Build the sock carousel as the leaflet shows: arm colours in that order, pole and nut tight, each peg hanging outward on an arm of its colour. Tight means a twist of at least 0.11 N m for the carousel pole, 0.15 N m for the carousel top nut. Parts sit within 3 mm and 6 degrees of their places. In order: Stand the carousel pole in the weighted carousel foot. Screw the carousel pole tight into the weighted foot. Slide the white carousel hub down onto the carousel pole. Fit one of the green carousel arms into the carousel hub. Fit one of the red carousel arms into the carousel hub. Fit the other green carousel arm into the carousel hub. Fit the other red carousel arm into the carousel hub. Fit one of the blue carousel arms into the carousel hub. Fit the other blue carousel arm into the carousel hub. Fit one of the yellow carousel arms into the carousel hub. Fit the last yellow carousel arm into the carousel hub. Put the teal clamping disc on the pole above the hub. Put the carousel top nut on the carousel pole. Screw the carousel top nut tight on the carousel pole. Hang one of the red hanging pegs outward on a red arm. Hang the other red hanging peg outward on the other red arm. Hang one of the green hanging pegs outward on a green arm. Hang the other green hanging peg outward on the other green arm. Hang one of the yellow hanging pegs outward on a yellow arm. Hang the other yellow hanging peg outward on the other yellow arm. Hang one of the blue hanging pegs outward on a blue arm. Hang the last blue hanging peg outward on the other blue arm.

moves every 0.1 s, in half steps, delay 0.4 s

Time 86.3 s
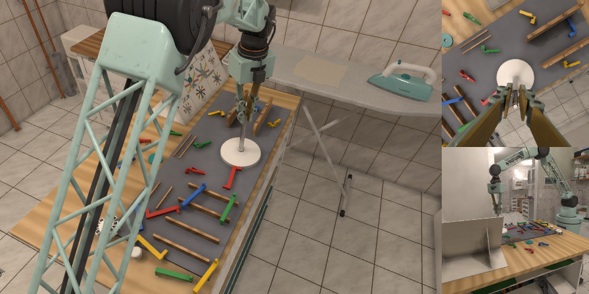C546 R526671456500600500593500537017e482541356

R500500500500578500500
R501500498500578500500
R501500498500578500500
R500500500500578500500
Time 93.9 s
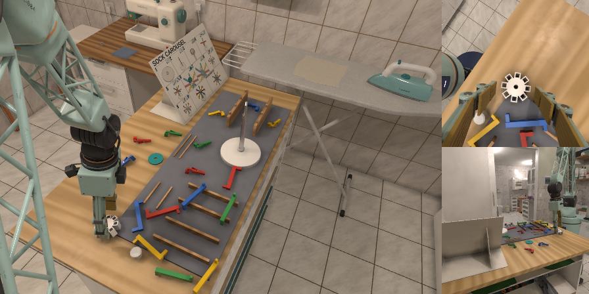C546 R420706372487598488494511599092e433516331

R494530498
R497516498
hold
hold
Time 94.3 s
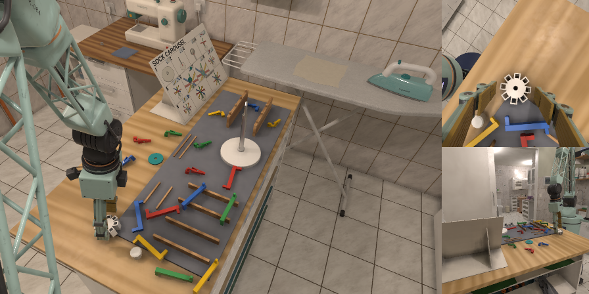C546 R419709372486598488495511599092e433518335

hold
R500500500500502500460
R500500500500500500460
R500500500500500500460
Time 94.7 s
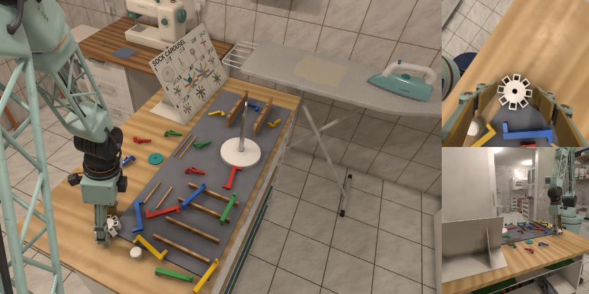C546 R418714371486598488495511599092e432521339

R500500500500500500460
R500500500500500500460
R500500500500500500490
R500500500500500500490
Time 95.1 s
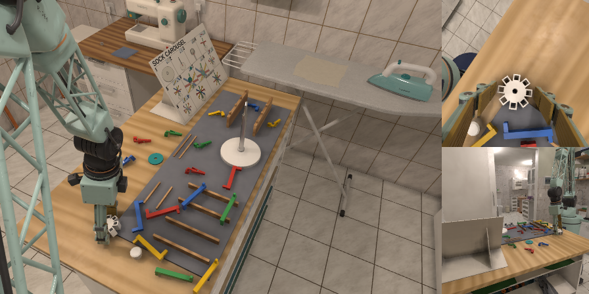C546 R418714371486598488496511599089e433521339

R500500500500500500490
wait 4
R508464509500508500500
R523428520503516500500
R547418534505530496500
R564432552508542496500
R578434563506550495500
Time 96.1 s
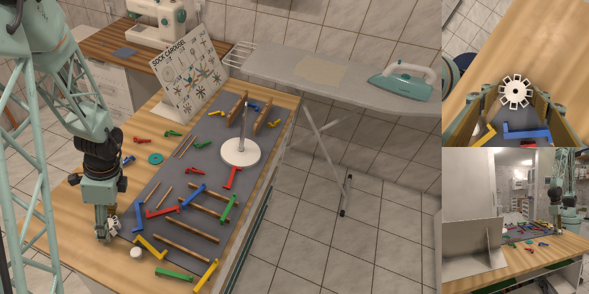C546 R418714371486598488496511599075e433521339

R587430567509556492500
R592430571512558491500
R592430571511558493500
R593430572511558493500
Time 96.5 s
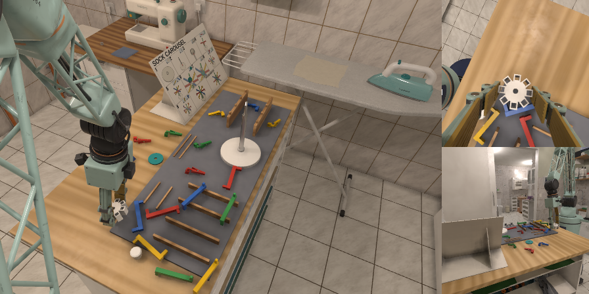C546 R427699379485599495517507598075e439513324

R596432572511558493500
R596436572511558493500
R595440576509558495500
R597444577509558495500
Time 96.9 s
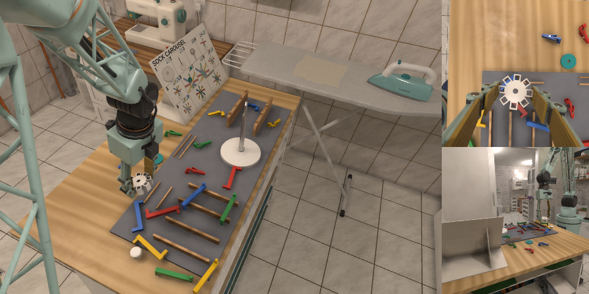C546 R446683393488599507557501582075e446509313

R598448579511558496500
R601450578512558497500
R603454580512558497500
R604458581512558497500
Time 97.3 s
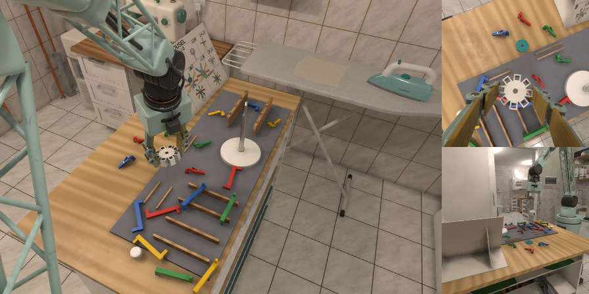C546 R467669409495599516586496550075e450508309

R603460580512558497500
R604462581514560498500
R604466581514558498500
R598472576514554498500
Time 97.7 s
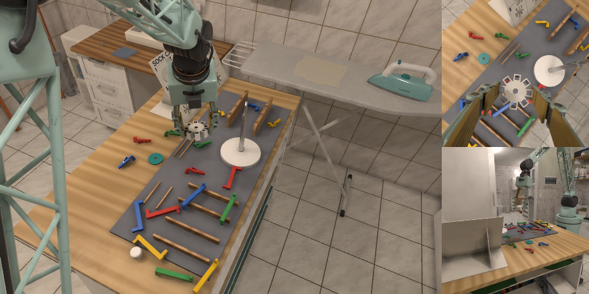C546 R486659424502598522599495515075e456510314

R587478567514548498500
R565498550512536497500
R541516532509522495500
R519516515506510495500
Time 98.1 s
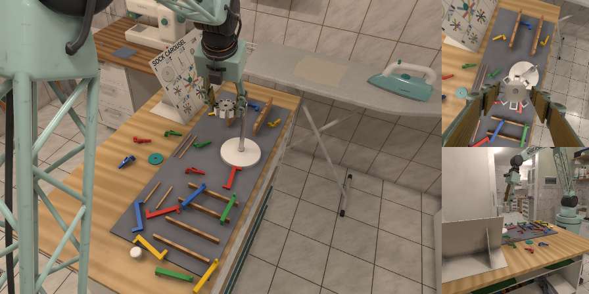C546 R508650441510596525596498471075e463515323

hold
hold
R500502500
R503506502
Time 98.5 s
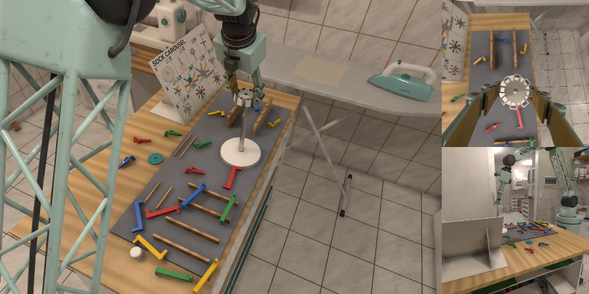C546 R524647454517595527582501443075e468520331

R503508502
R502510501
R500510500
R500510500
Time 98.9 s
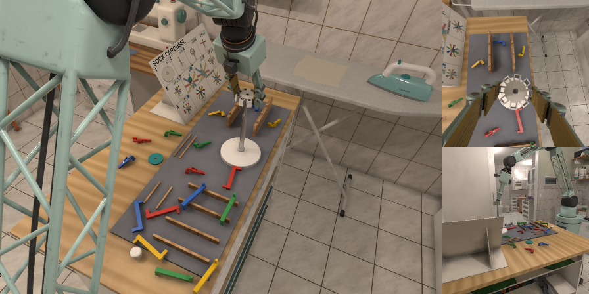C546 R525649455520594529581501441075e468520331

R500510500
R500510500
R500510500
R500508500
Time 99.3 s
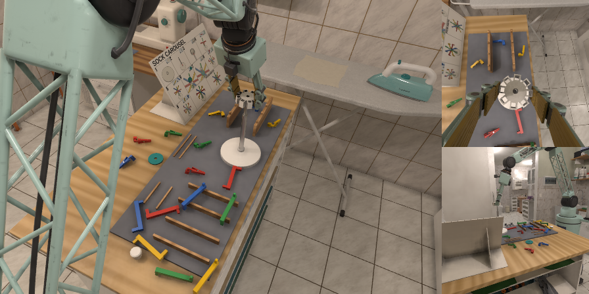C546 R526650455520594528581501441075e469521332

R500508500
R502514501
R502516501
R502512501
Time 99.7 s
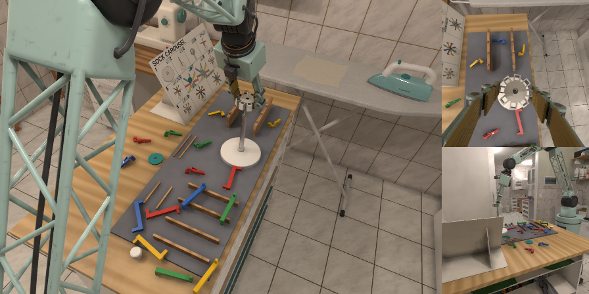C546 R526653455520594528581501441075e469521333

R502510501
R502512501
R503512500
R503514500
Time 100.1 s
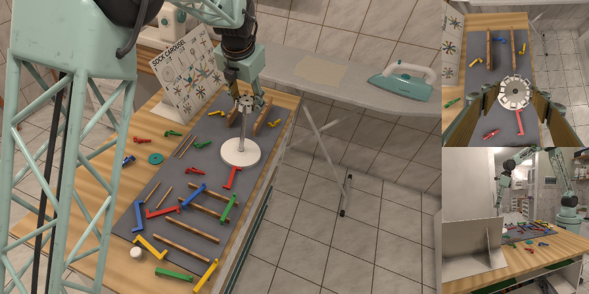C546 R526655455519594528581501441075e469522334

R502514501
R502512501
R502512501
R502512501
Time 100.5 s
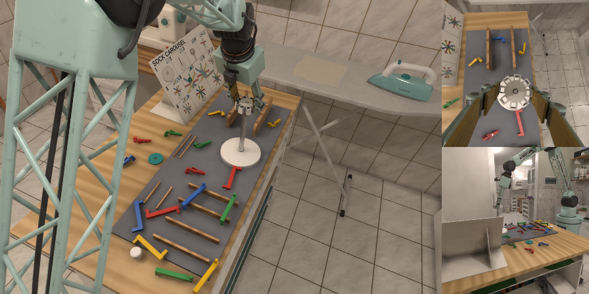C546 R526657455520594528581501441075e470522335

R502512501
R503510500
R503512500
R502512501
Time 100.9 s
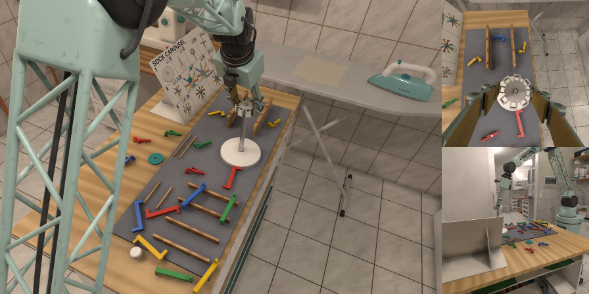C546 R525660455520594528581501441075e470523336

R502512501
R503510500
R503510500
R502508501
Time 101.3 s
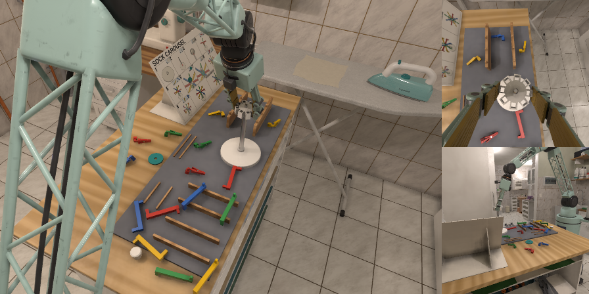C546 R525662455520594528581501441075e470523336

R502500501
hold
hold
hold
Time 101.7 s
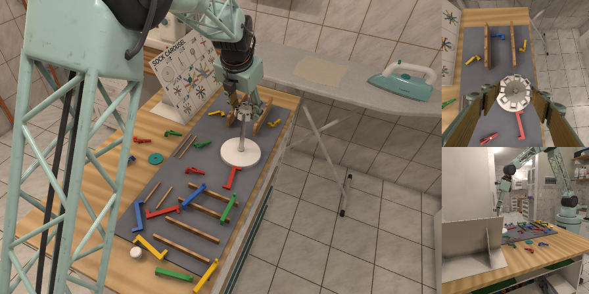C546 R526664455520594529581501441075e471524337

hold
hold
R500500500
hold
hold
hold
R500500500500500500514
R500500500500500500513
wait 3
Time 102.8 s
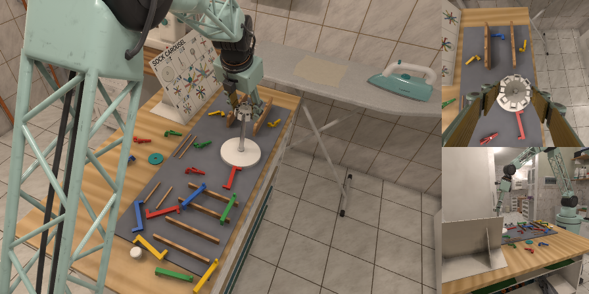C546 R525664455520594529581501441075e471524337

hold
hold
hold
R495468491
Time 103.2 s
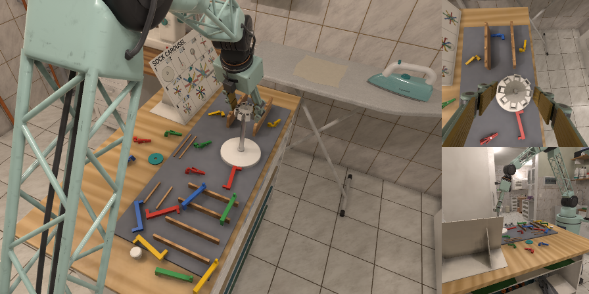C546 R525664455520594529581501441089e471524337

R490440480
R489446471
R492482474497498500500
R496502482
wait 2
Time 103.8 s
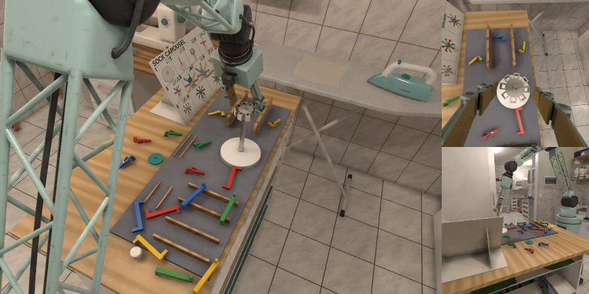C546 R524655452520594529581501441089e469521333

hold
R491504455496496502460
R483512408490492503460
R479522377489488504460
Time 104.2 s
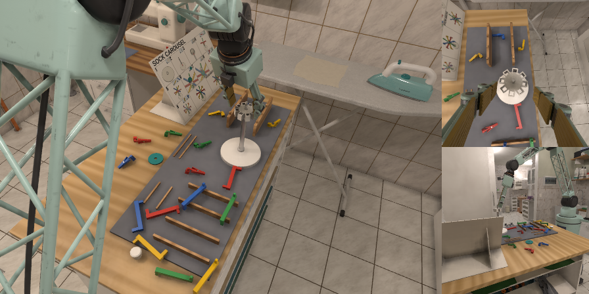C546 R523655449520594528581501442089e467519329

R478540374485488506460
R479556373480488510460
R479566377477490510470
R480582386476492512500
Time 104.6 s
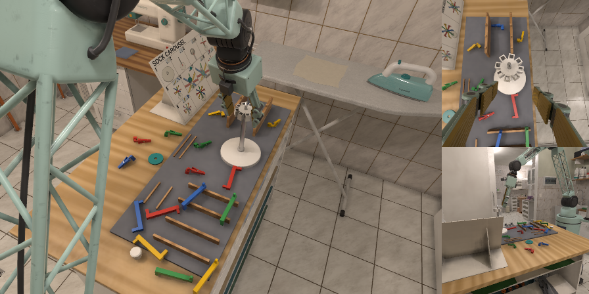C546 R521657436518595526583499445080e466516324

R480590391475492513500
R483592404475492513500
R485592418477494513500
R488598440483496509500
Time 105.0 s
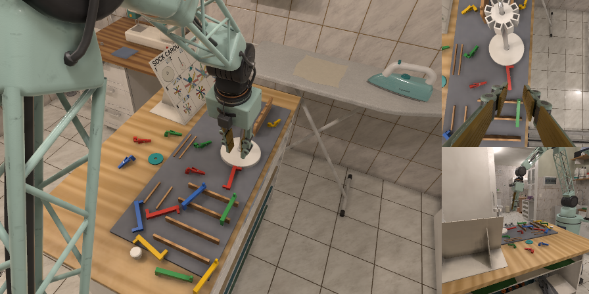C546 R517667412512598518588498452038e466512314

R493596464488498506500
R497560485
R499518494
hold
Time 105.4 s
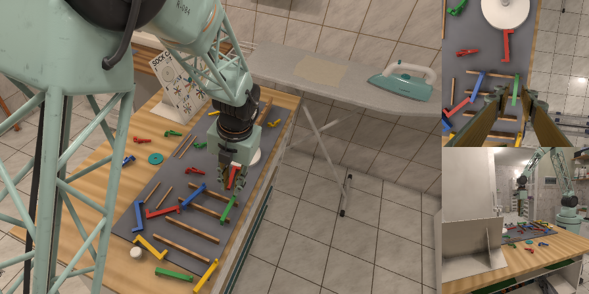C546 R513689390502600503590499457029e473515319

hold
R498520499
R498538499
R499544502
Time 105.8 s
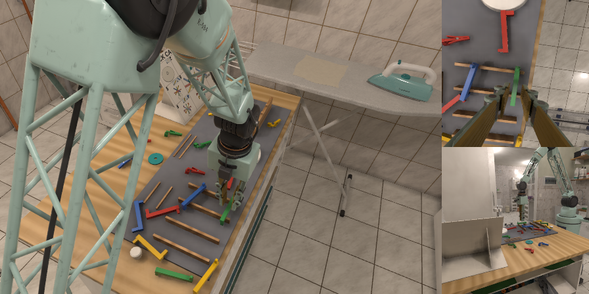C546 R513700386500600499591499458029e478520327

R500532500
R500518500
hold
hold
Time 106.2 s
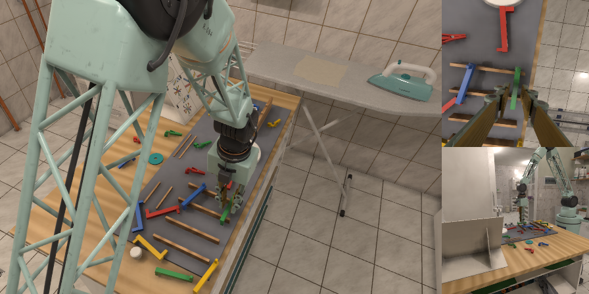C546 R512706386500600498591499458029e480522330

hold
R500500500500500500472
hold
hold
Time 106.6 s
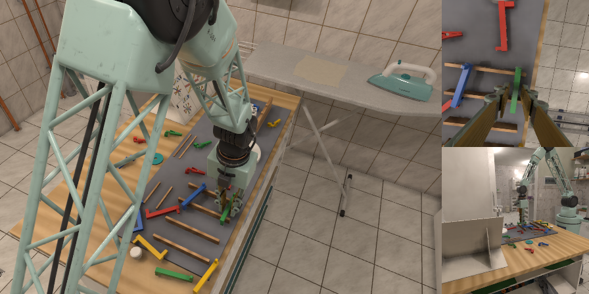C546 R512709386500600498591499458029e481525333

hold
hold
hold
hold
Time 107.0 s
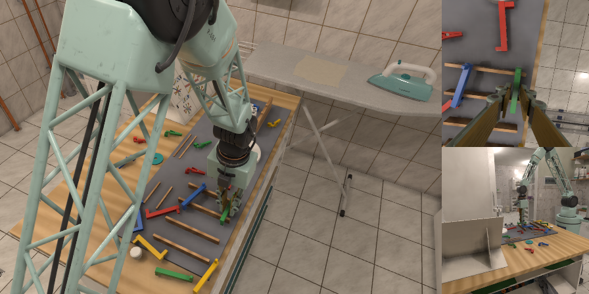C546 R512709386500600498591499458016e481524333

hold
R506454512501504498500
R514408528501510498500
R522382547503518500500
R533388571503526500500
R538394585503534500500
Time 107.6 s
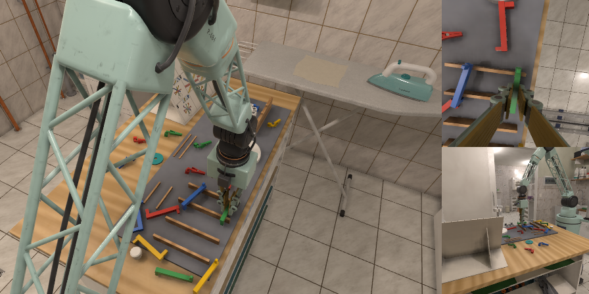C546 R512708387500600498591499458012e481524333

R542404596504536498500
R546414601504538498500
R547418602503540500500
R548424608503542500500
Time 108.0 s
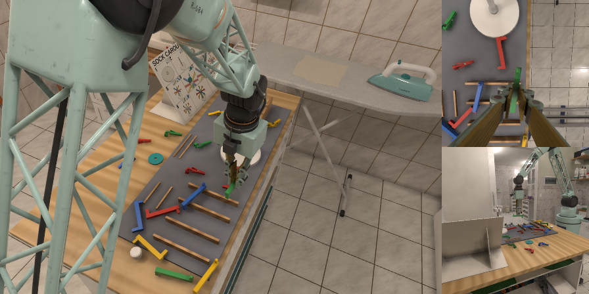C546 R518683399501600501583499444013e475518324

R550434612503544500500
R552446616503544500500
R554454620502546501500
R552466613500544500500
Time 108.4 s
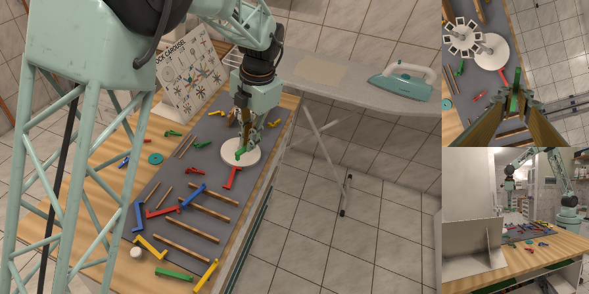C546 R528664420502600501562500422012e477520328

R545480598501538498500
R532502570504528498500
R519518545504516498500
R508518522504508498500
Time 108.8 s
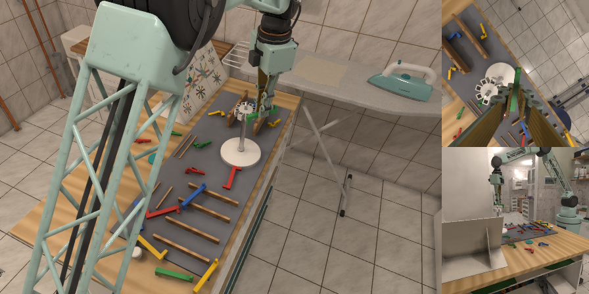C546 R539651445500600499532499405012e484532343

hold
hold
hold
R500498500
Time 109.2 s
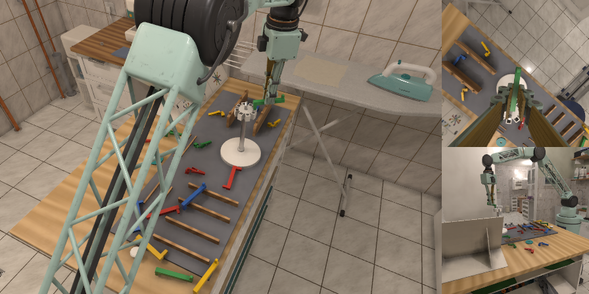C546 R545652458500600498515498401012e490545357

R502492501500498500500
R498492506502490501500
R499496512502484504500
R498500509500488503500
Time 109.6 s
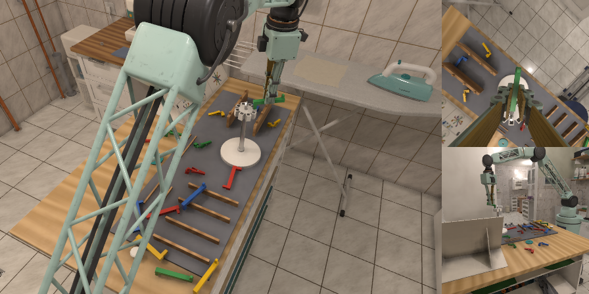C546 R545651459500600499514499401012e490545357

R500500503
hold
hold
hold
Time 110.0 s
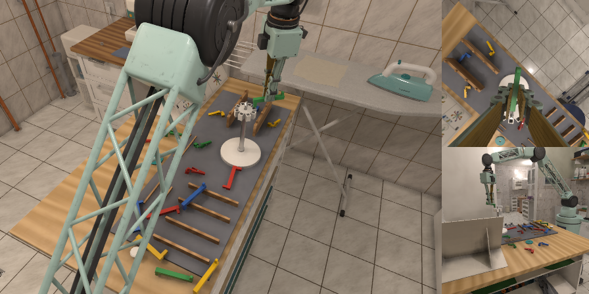C546 R545650460499600500522500402012e491545357

R500502500500500497500
R497506500498498496500
R497508500
R498510499498500499500
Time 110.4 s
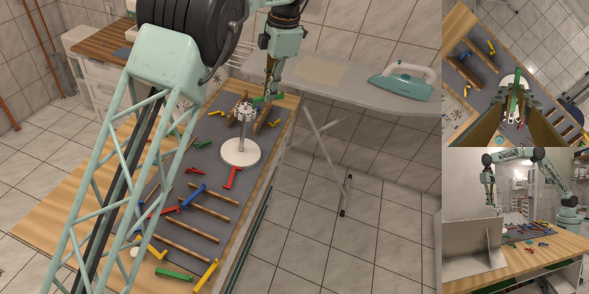C546 R544650460499600500523500403012e491545357

R500510500
R500510500
R500510500
R500510500
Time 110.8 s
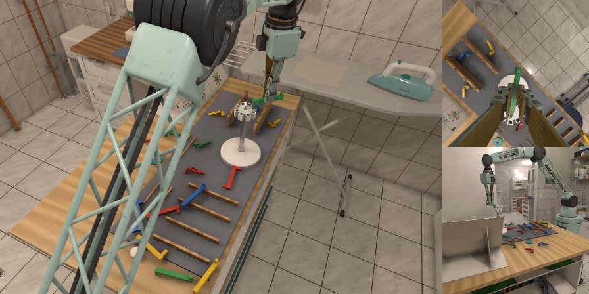C546 R544651460501600499524499403012e490545358

R500510500
R500510500
R500510500
R500510500
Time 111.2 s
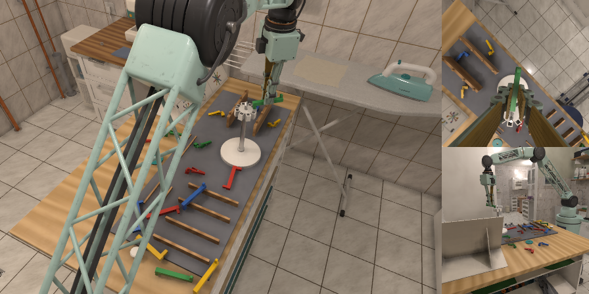C546 R544653460501600499523499403012e490546358

R500510500
R500508500
R500508500
hold
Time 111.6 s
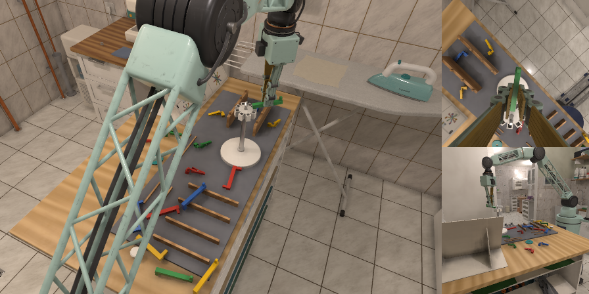C546 R544656460501600499523499403012e490546358

hold
R500500500500500500500
hold
hold
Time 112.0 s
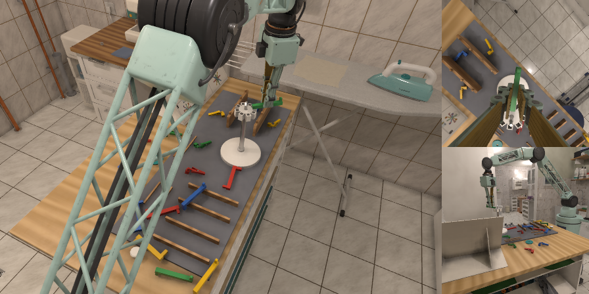C546 R544657460500600499523499403012e491547359

hold
hold
R500500500500500500515
R500500500500500500513
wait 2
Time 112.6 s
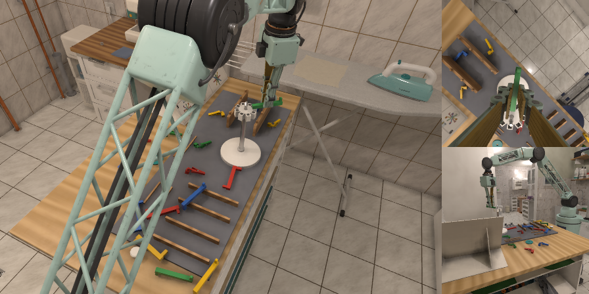C546 R544657460500600499523499403012e491547359

hold
hold
R495470494504506501504
R488442486508514506500
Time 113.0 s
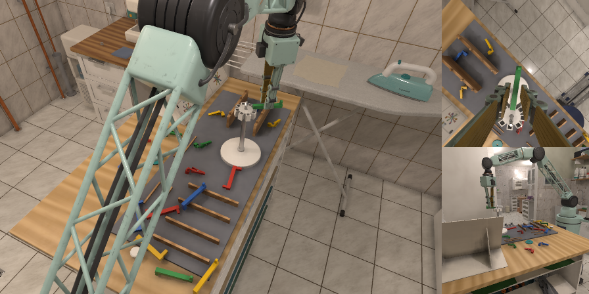C546 R544657460500600499523499403026e491547359

R479444468517530513500
R473478459521544522500
R468490447525552527500
R466492446526558528500
R466494446524560528500
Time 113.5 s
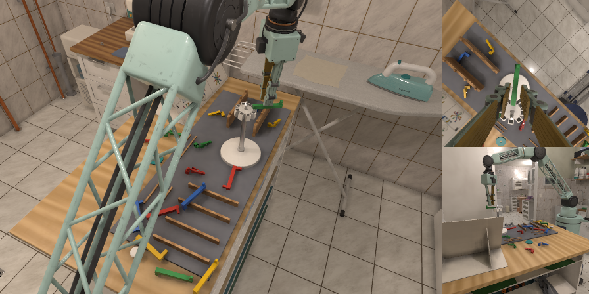C546 R543653459499600501520501402026e490543355

R466496446521562529500
R468496447518562526500
R466494446516562525500
R468496447514562524500
